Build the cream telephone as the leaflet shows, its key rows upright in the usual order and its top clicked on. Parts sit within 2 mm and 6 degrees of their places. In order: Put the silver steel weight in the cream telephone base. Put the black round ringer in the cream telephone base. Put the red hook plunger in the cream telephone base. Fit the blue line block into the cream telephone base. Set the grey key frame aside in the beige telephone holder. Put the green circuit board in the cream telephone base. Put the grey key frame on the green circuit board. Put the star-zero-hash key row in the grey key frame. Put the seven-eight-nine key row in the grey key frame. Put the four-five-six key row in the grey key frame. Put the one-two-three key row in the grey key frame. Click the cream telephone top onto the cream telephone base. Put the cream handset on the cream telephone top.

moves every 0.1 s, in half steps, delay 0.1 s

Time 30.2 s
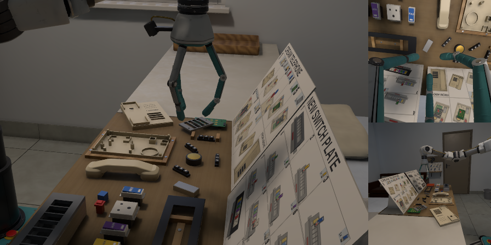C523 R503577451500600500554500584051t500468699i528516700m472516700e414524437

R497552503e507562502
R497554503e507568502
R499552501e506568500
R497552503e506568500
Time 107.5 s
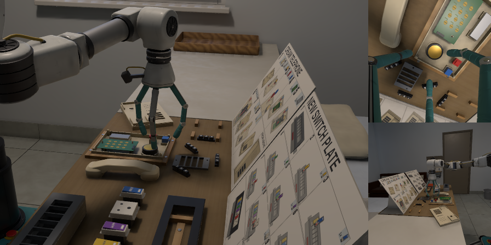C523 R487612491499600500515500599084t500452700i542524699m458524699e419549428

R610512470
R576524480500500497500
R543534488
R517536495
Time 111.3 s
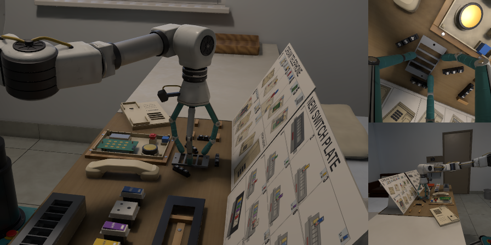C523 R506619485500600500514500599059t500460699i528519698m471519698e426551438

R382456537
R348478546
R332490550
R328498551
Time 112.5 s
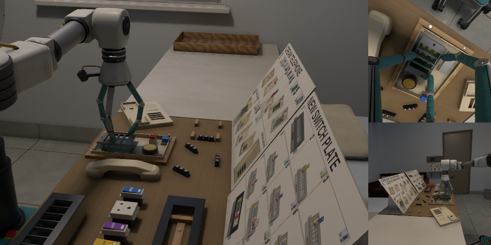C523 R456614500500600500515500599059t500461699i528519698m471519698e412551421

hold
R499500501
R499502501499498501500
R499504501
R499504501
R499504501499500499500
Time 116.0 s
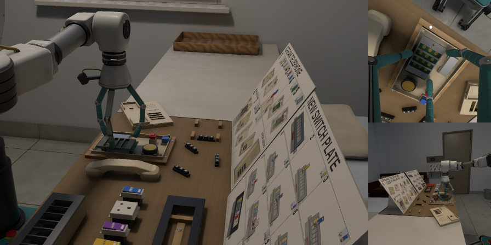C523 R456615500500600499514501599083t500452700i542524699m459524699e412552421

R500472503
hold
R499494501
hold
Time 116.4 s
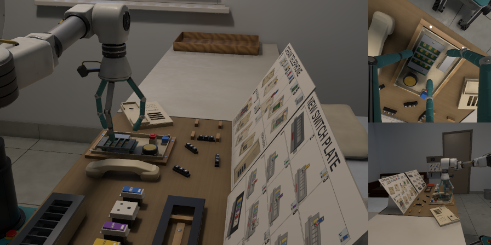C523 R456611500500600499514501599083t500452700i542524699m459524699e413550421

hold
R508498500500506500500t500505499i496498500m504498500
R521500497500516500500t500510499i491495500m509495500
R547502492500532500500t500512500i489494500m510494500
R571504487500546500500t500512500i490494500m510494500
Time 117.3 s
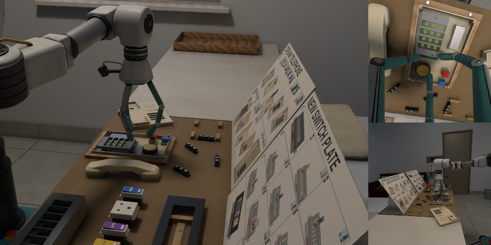C523 R472612496499600499549501587044t500472699i525514699m475515699e417551425

R645498469500594497500t500502500i498499500m501499500e545490559
R645496469499594499500t500505500i496498500m503498500e550488570
R642498469499594499500t500499500i500500501m499500500e553490582
R636498471499592499500t500504499i494496499m506496499e554488592
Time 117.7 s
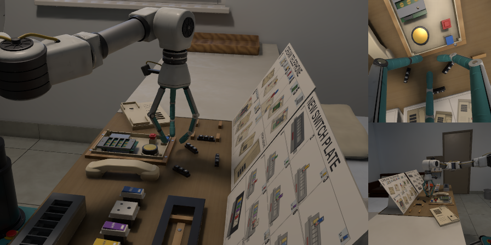C523 R496612491499600500587501550036t500476699i521512699m478513699e425549435

R620504475499580496500t500501500i498499500m501499500
R600508479499566496500i497499499m501499500
R570518485499546496500t500505499i493496498m506497499
R544524492499530499500t500500501i501501501m500500501
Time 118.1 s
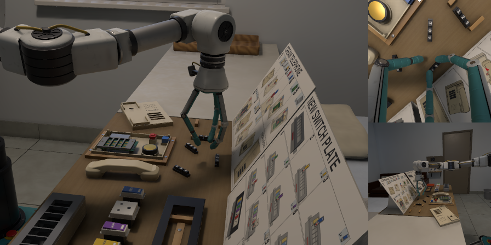C523 R518613486499600500600501503031t500478699i518511699m480511699e433547450

R521526497499516499500t500499501i503501501
R507522499
R500514500t500499500
hold
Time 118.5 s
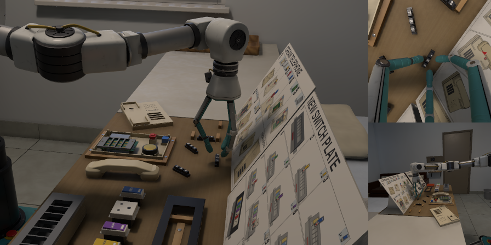C523 R524617485499600500599501489031t500478700i519511699m481511700e436548457

hold
hold
R497506503499500499500t500504500i497499500m503499500
R499514501t500506500i496498500m505497500
R499520501i496498500
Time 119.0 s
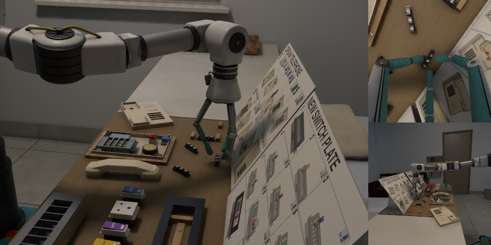C523 R524618485499600500599501489031t500478700i519511699m481511700e436549457

R499518501t500506500i496497500m505497500
Rt500506500i496497500m505497500
R497504503t500506500i496498500m505497500
Rt500502500i496498500m505497500
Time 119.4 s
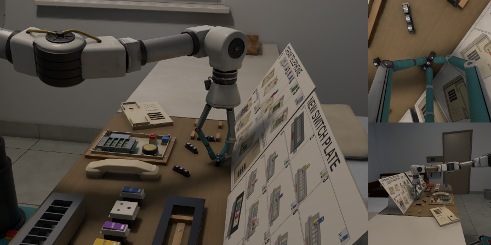C523 R524622484500600500599500489016t500487700i514508699m487507700e435551457

Rt500500499i495497500m500500499
Rm499500499
Ri495497500
Ri499499499m500499500
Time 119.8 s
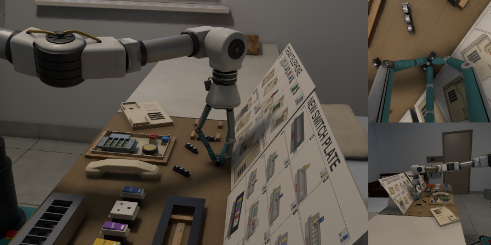C523 R524622484500600500599500489012t500487700i510506700m489507699e435551457

Rt500505498i495496497m506496498
Rt500507498i494495497m507495498
Rt500506498i493495497
Ri495495498m503497499
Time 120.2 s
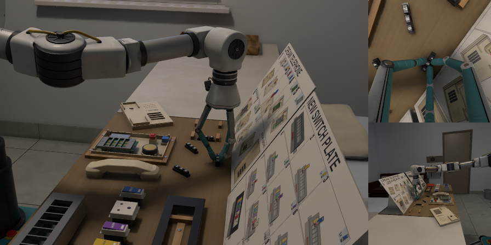C523 R524622485500600500599500489008t500487699i507505699m492506698e435551457

Ri497495499
R497492503m502497499
R497480503
R491462502
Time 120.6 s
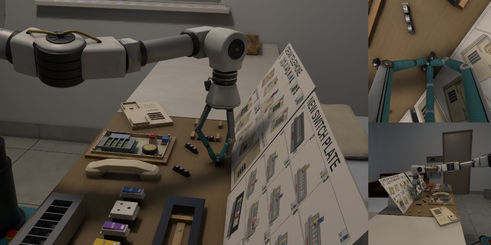C523 R524622485500600500599500489007t500487699i505505699m493505698e435551457

R481444503
R457438509e482480454
R426444516i498494498m501496499e470488428
R389460520500502500500e454502404
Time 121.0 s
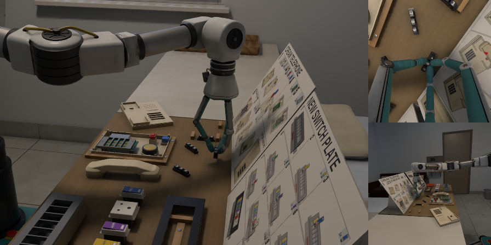C523 R522615485500600500599500489007t500487699i505505699m493505698e434548454

R356478525e440516395
R334490529501504501500e433524396
R324496532e431526406
R317498534500504503500e433522417
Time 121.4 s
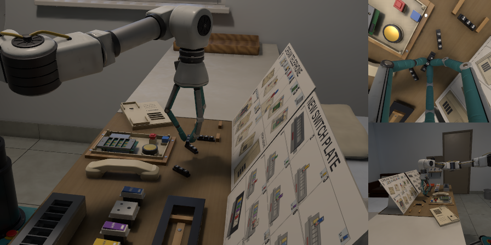C523 R501610489501600500599499488007t500487699i505505699m493505698e425549437

R318500535e437518428
R324500532500504503500e442514439
R337504532e449514449
R364510526i499494498m500496499
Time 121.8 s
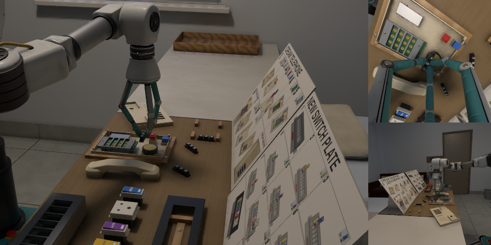C523 R471610494501600499599499487007t500487699i505505699m493505698e414553423

R397516520
R434518514
R466516510
R487510506
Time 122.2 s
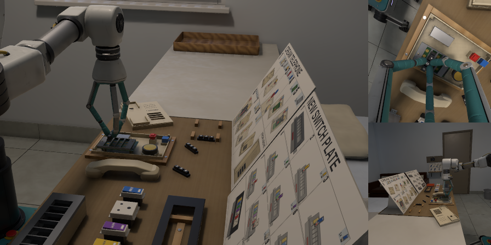C523 R452612497501600500599499486007t500487699i506505698m492505698e408555418

hold
hold
hold
hold
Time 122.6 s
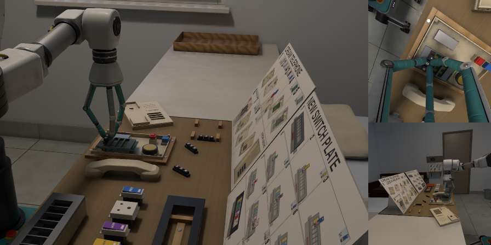C523 R451614498500600500599500486007t500487699i506505698m492505698e408556418

R500502503498502504500
R501504501497502506500
R501506501
R500506503
R499506501
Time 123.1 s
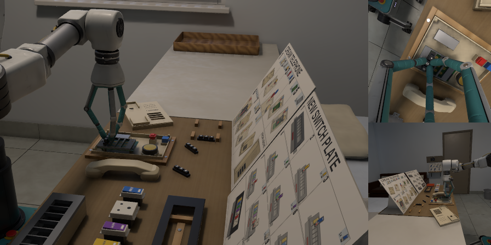C523 R451615498498600499599502485007t500487699i506505698m492505698e409556419

R499506501
R499506501
R499506501t500507498i500495499
hold
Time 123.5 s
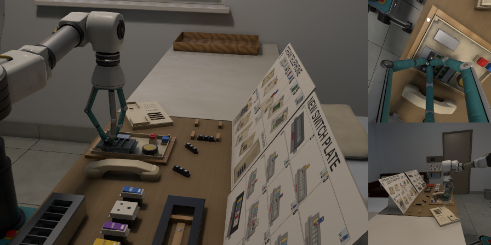C523 R451616498497600499599502485007t500487699i506505698m492505698e409557419

R500502503
R499498501
hold
hold
hold
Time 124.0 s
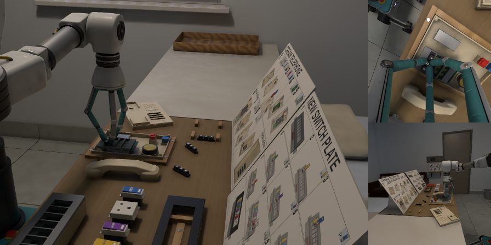C523 R451616497497600499599502485007t500487699i506505698m492505698e409557419

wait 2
Rt500505499i499496500m500497500
R500498503t500502500i500499500m500499500
Rt500499500i501500500m499500500
Rt500499500i502501500m499501500
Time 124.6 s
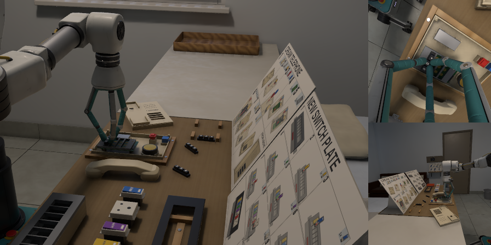C523 R451616497497600499599502485008t500486699i506505699m492505699e409557419

Rt500498500i502501500m498501500
Ri502501500m498501500
Rt500498500
hold
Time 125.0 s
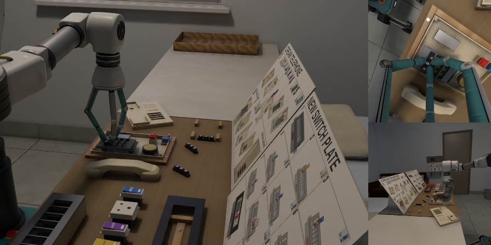C523 R451616497497600499599502485011t500485699i508506699m491506699e409557419

R497496503
R497490503
R497480503
R499468501t500501500i504502500m498501500
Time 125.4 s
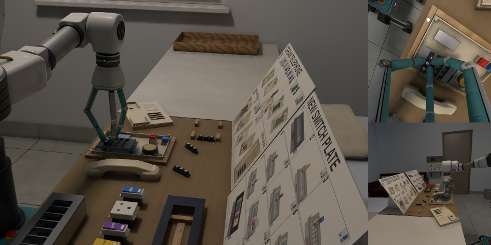C523 R451616498497600499599502485013t500483699i508506699m490506698e409557419

R499462501i505502501m497501501e502468493
R499468501
Rm498501501
hold
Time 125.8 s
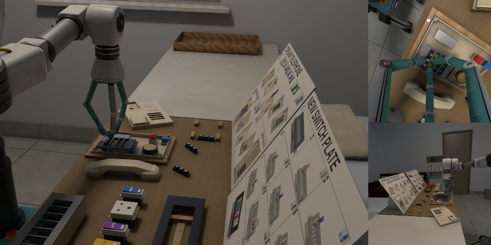C523 R451611497498600499599502485017t500484699i513508699m488507699e410553419

hold
hold
R514500504500494500500t500494500i506503500m495503500
R534502504500486500500t500493500m494503500
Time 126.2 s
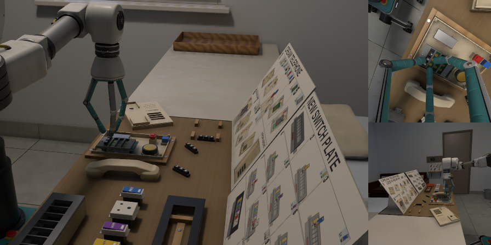C523 R451610497498600499599502485018t500484699i513508699m487508700e410552419

R570506509500474500500
R603506512501462499500i502501500
R632506515501452499500
R648502514503444497500
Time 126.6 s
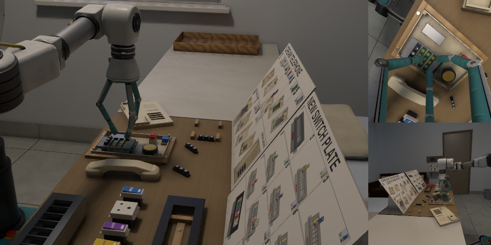C523 R463612498497600499600503500032t500477699i519511699m481511700e414552423

R658500513503442497500e562486574
R658498513502440496500e561480582
R649500513502444496500e558480585
R634506514500450494500
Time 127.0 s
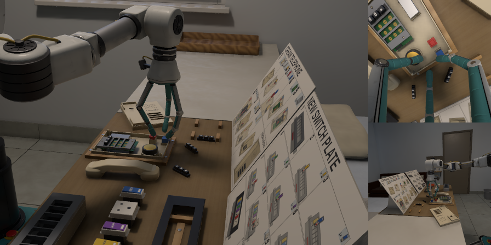C523 R489612500497600500594502533032t500477699i519511699m481511700e424551435

R600516509500462494500
R568526506499474496500
R532528503500486497500
R513524502
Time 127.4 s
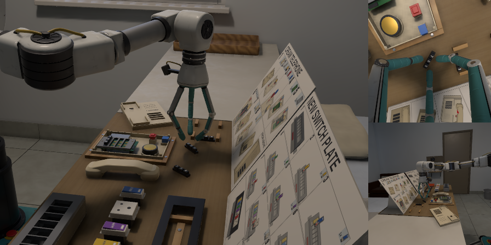C523 R506615502499600500585501552032t500477699i519511699m481511700e432549448

hold
R499506501
hold
hold
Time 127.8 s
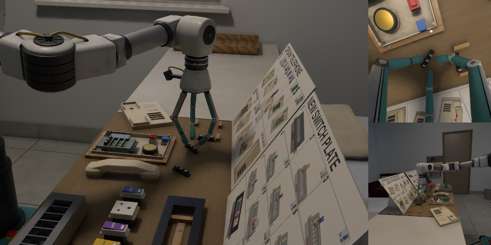C523 R507618502499600500584500554032t500477699i519511699m481511700e432551449

hold
R499506501t500502500i498498500m503499500
R499514501t500504500i496497500m505498500
R499520501t500504500m505497500
R499518501t500504500i496498500m504497500
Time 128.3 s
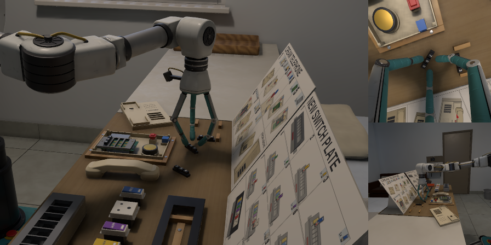C523 R507619502499600500584500554027t500479699i517510699m483510700e432552449

R499512501t500504500i496498500m504497500
Rt500504500i496498500m504497500
Rt500504500i496498500m505498500
Rt500504500i496498500m505498500
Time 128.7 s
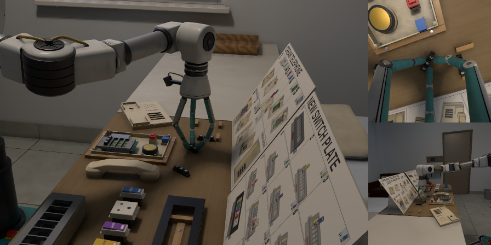C523 R507622502499600500584500554016t500485699i512507699m489506700e432553449

Rt500499500i496498500m505497500
Rt500499500i496497500m505497500
Ri495497500m501499500
Ri495497500
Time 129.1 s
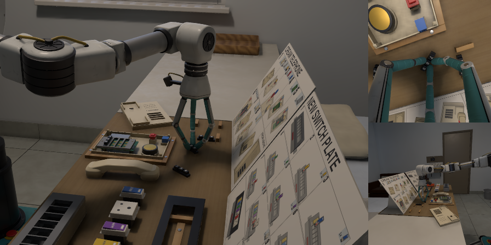C523 R507622502500600500584500554009t500484700i508505700m494505700e432553449

Ri495497500
Rt500504499i496497498m506495498
Rt500507498i494495496m510494496
hold
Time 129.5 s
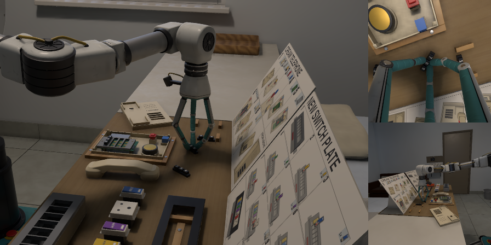C523 R507622502499600500584500554007t500484700i505504700m493504700e432553449

R499490501i493496497
R499480501
R490458501500502500500i493496497
R476434500500508503500
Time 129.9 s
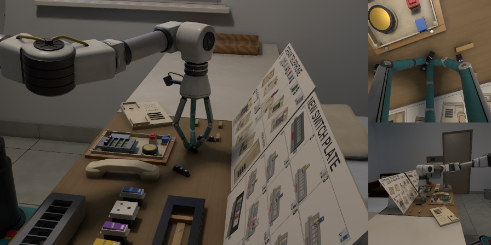C523 R507621501499600500584500554005t500485699i505503699m496503699e432553449

R442428496500524506500e486470464
R398444492501542513500e472482442
R359470487498556518500e456502424
R337486483498566521500e448498415
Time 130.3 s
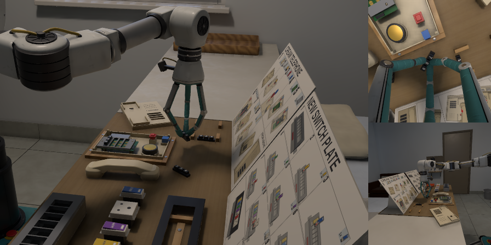C523 R499611501497600500590502544005t500485699i505503699m496503699e430549443

R329496485495570524500e443486414
R329500485495570524500e442482418
R351506487495560524500e448492434
R389514490495544518500
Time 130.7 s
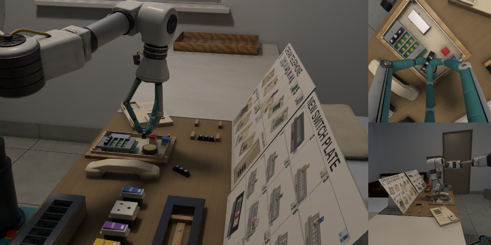C523 R472610498486599502599514507005t500485699i505503699m496503699e420547429

R431520495496528514500
R466522501
R487518501
R497510503
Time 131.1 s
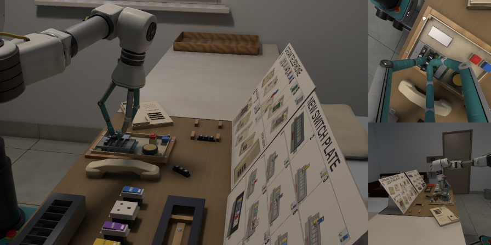C523 R456613497479598503597522486005t500485699i505503699m496503699e415548423

hold
hold
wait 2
R497498503499502501500
R497498503497504503500
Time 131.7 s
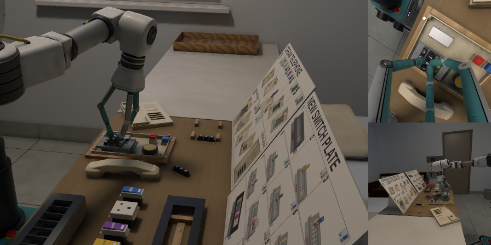C523 R456614497478597503596522486005t500485699i505503699m496503699e415549423

R497500503497504503500
R499502501
R497504500
R497504500
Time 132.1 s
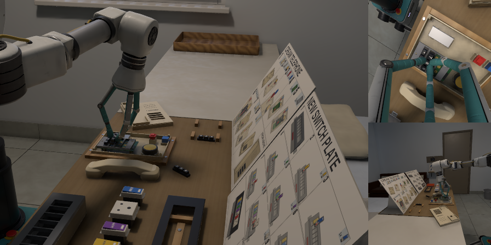C523 R456615497477597503596523484005t500485699i505503699m496503699e415549424

R497504503
R497504503
R497506503
R499506501
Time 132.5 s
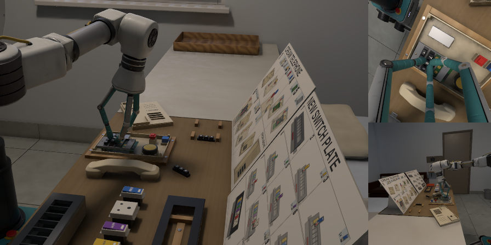C523 R456616497477597503596524484005t500485699i505503699m496503699e415549424

hold
hold
R499498501
hold
hold
